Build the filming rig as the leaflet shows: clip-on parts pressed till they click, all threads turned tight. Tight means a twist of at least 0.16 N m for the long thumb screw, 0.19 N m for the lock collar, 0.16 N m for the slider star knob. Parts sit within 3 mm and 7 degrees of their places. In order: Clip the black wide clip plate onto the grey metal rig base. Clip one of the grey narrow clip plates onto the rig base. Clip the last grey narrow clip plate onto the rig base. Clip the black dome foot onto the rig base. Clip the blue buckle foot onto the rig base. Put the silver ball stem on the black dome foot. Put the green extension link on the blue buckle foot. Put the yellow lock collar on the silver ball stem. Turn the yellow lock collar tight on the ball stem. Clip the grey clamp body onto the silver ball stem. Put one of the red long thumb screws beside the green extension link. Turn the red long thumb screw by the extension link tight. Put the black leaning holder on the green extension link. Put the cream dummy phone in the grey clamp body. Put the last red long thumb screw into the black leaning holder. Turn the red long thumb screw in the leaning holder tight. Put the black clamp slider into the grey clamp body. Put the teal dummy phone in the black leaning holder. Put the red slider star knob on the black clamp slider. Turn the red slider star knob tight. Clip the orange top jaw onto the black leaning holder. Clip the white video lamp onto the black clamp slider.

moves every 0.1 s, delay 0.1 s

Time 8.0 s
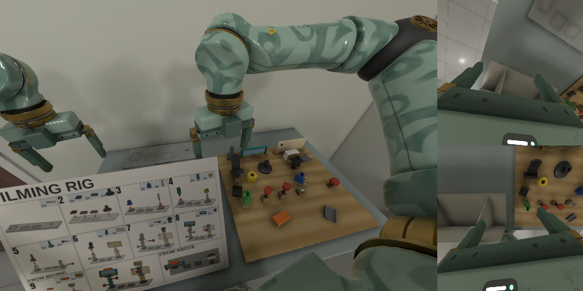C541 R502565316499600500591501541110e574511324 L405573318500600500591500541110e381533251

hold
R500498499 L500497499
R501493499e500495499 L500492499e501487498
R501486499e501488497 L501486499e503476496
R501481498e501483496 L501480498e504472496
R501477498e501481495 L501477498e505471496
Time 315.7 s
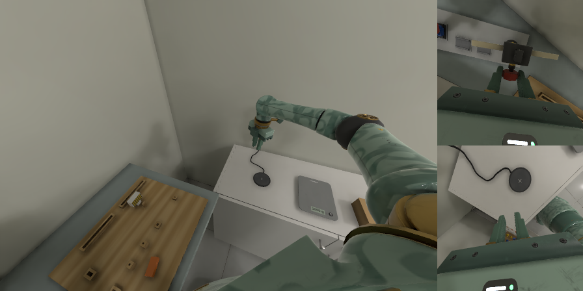C541 R546620384499600501548501412020e588555325 L346630246479598500499499600031e369544182

hold
L500500498493500500500
L500500497486500500500
L500500499484499500500e492501528
L500500500485499500500
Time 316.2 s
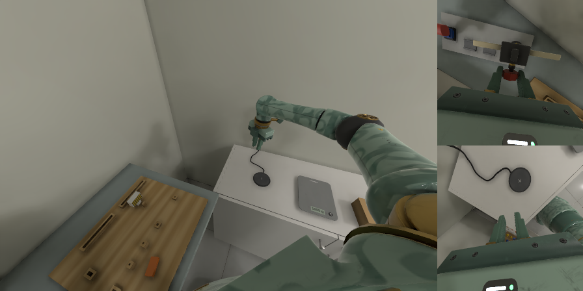C541 R546620384499600501548501412020e588555325 L346630245479597487499513599031e368544186

L499500499491500500500
L500500499
L500500499
hold
L500500499498499501500
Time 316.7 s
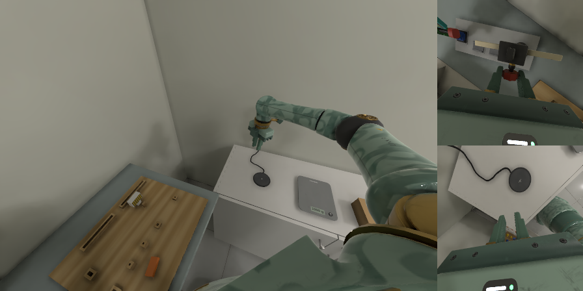C541 R546621384499600501548501412020e588556325 L346630245479595477498524597031e366545194

L500500498488499500500
L500499498480499500500e496501539
L500499500485499500500
hold
L500500499
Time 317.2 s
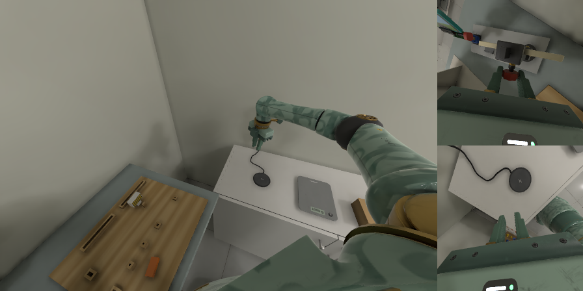C541 R546621384499600501548501412020e588556324 L346630244480588457497543590031e365546205

hold
hold
hold
L500500500500500500512
hold
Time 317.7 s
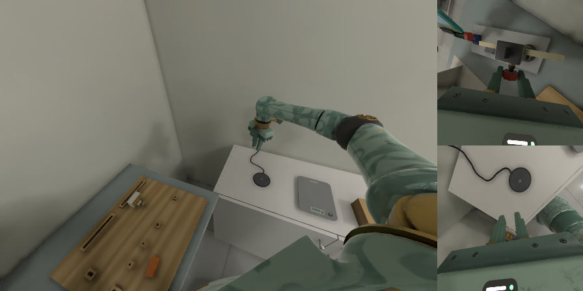C541 R546621384499600501548501412020e588556325 L346630244480588457497543590031e365546206

hold
hold
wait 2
L502498501522501500500
L504496503544502501500
L504495501551502501500
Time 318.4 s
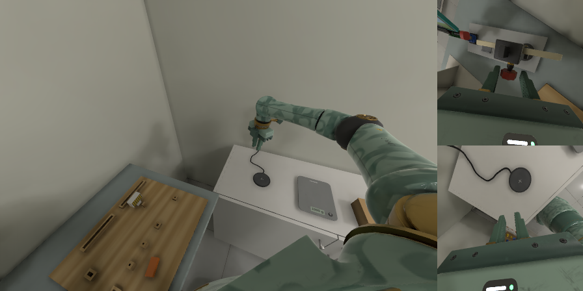C541 R546621384499600501548501412020e588556324 L346630244480593469498531595043e366545198

Re500500501 L502496501549502501500e532498422
L501496502533502501500e526503451
L501498503513501500500
hold
hold
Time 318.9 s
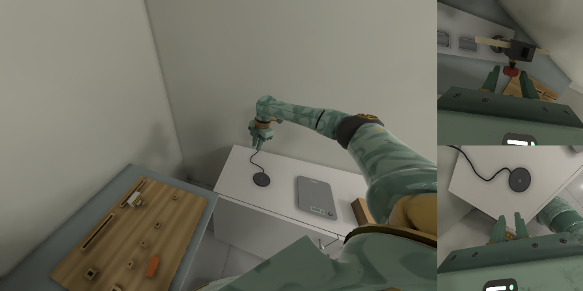C541 R546620384499600501548502412020e588555325 L347628246478592534501466594043e376544166

hold
hold
L500499499
L500499499
L501500499
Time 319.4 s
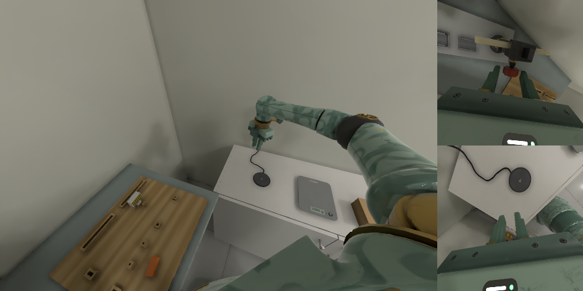C541 R546621384499600501548501412020e588555325 L347628246479592534500466594043e377544166

L501500499
hold
hold
L500503493
L500508488
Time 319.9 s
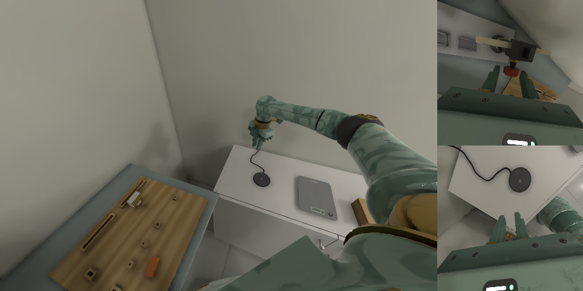C541 R546621384499600501548501412020e588555325 L347629245479592534500466594043e377544166

L500522497
L499533508
L498524513
L499503511
L501478500
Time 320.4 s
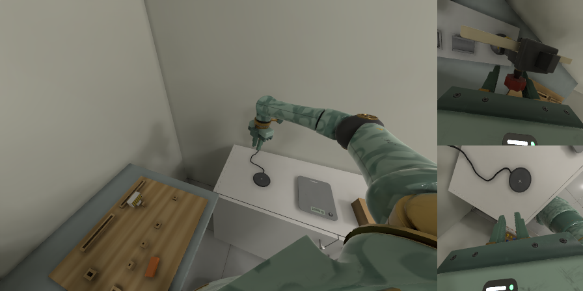C541 R546621384499600501548501412020e589555325 L346639247479592534501466594043e373544172

L503464488
L502477485
L500500489
L499522501
L498534510
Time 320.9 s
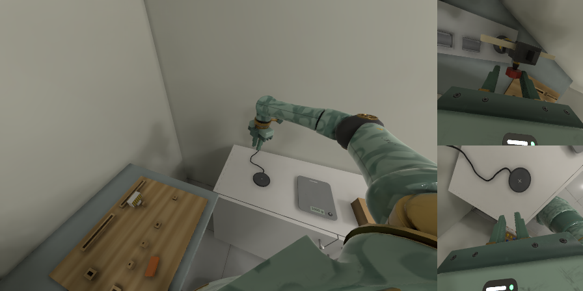C541 R546621384499600501548502412020e588555325 L347631243478591534500465594043e377543165

L498524512
L500503510
L502478500
L502464489
L502477485
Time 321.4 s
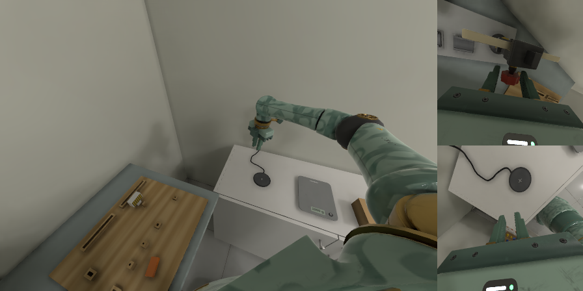C541 R546621384499600501548501412020e589555325 L347633246478592534500466594043e374544170

L501500489
L499522501
L498534509
L498526506
L499510501
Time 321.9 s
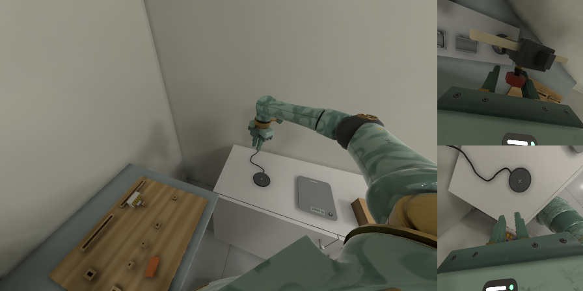C541 R546621384499600501548501412020e588555325 L347639245479592534501466594043e374543170

hold
hold
hold
L501491502
L501481504
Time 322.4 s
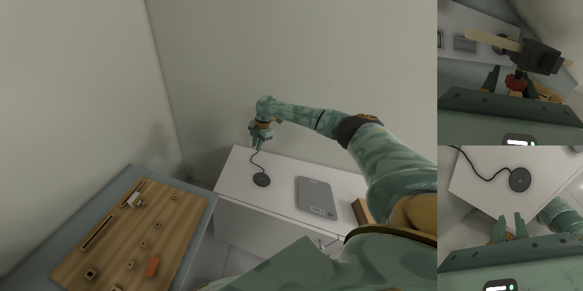C541 R546621384499600501548501412020e588555325 L346639245478592533500466594043e373544172

L499478501
L497480498
L497488499
L499496500500500500483
hold
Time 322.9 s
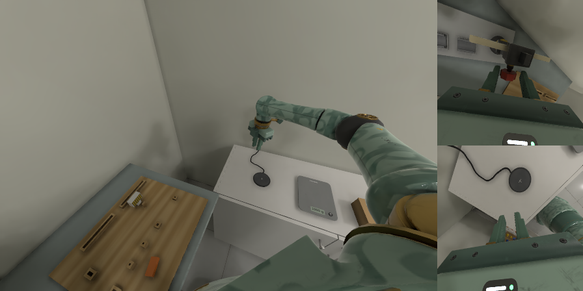C541 R546621384499600501548501412020e588555325 L346630246478592534500466594040e375543168

hold
hold
L500500499499500500493
L500500499491500500504
L500500498482499500500
L499501498477499500500
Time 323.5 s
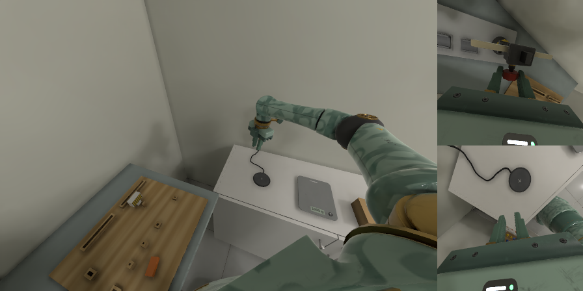C541 R546620384499600501548501412020e588555325 L346630246479594525500475597031e374543170

L499500498478499500500
L500500498487499500500
hold
hold
L500500498499500500500
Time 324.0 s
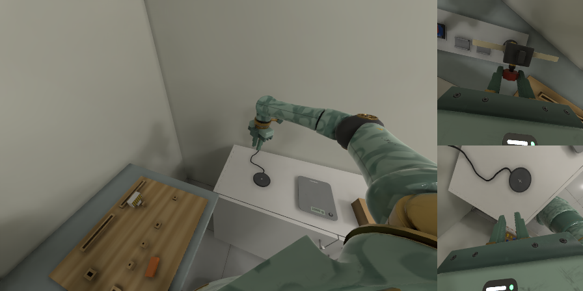C541 R546621384499600501548501412020e588555325 L346630245479598501499498600030e369544181

hold
hold
hold
L500500498493499500500
L500500498486499500500
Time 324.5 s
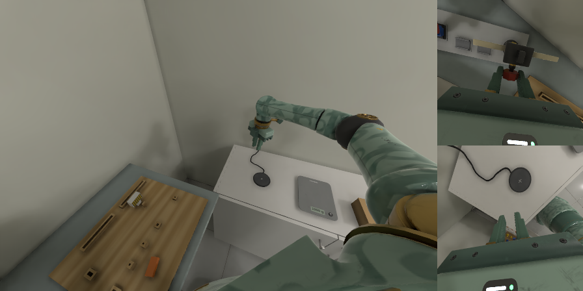C541 R546621384499600501548501412020e588555325 L346630245479598500499500600030e369544181

L499500498483499500500
L499500498484499500504
L500500499490500500500
hold
hold
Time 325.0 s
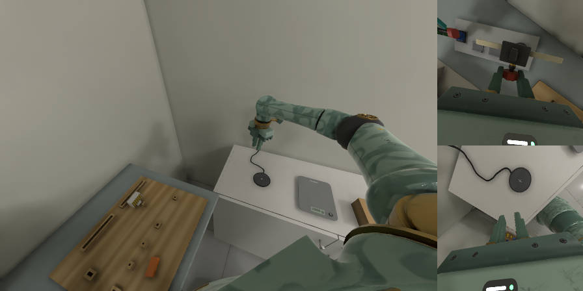C541 R546621384499600501548501412020e588555325 L346630245479595477498523597029e366545193

hold
hold
L500500497487499500500e496499525
L500500496478498500500
L499499499484499500500
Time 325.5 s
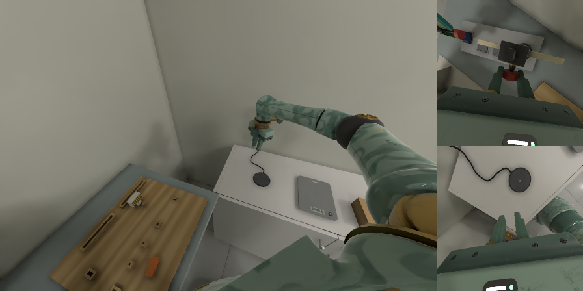C541 R546620384499600501548502412020e588555325 L346630244479592466498534594029e365545197

L500500499493500500500
L500500497
hold
hold
hold
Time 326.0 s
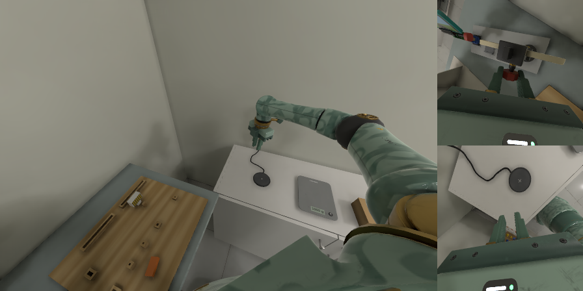C541 R546620384499600501548501412020e588555325 L346630244479588458498543590029e365545205

hold
hold
L500500498500499500514
hold
L500500499499500500500
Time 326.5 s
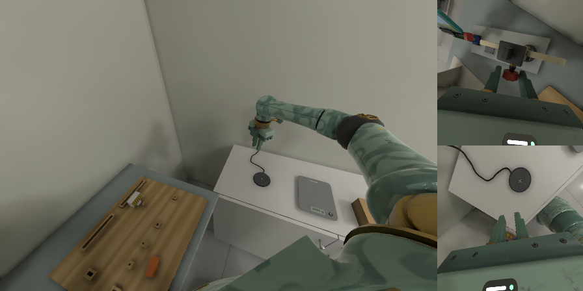C541 R546620384499600501548501412020e588555325 L346630244479588458497543590043e365545205

hold
hold
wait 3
L500499501
hold
hold
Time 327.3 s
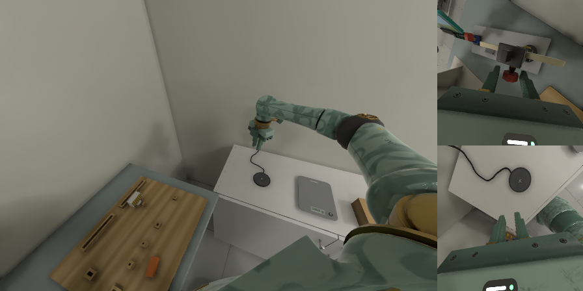C541 R546620384499600501548501412020e588555325 L346630244479588457497543590043e365545206

hold
L503490505
L507481508500501499500
L517482505500505497500
L530489500501510494500
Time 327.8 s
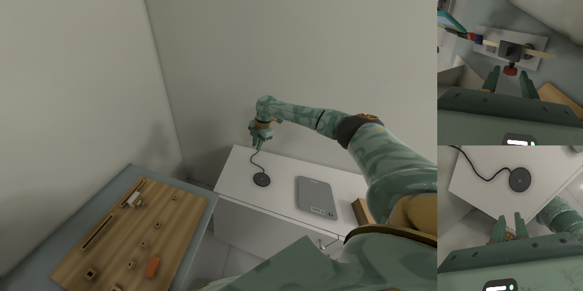C541 R546620384499600501548501412020e588555325 L348625246479588458499543590043e365544205

L543500502502517490500
L553510508502523487500
L557516515502526486500
L558518520503527486497
L558518521504528486500
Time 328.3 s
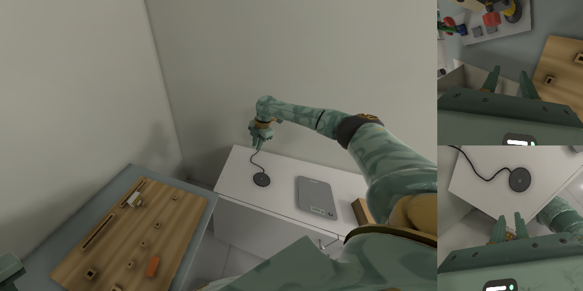C541 R546620384499600501548501412020e588555325 L374628251483593468542536583043e365545205

L558517521505528487500
L558517521505528488500
L558518521506529489500
L558519522506529490500e509517536
L558518522506529490500
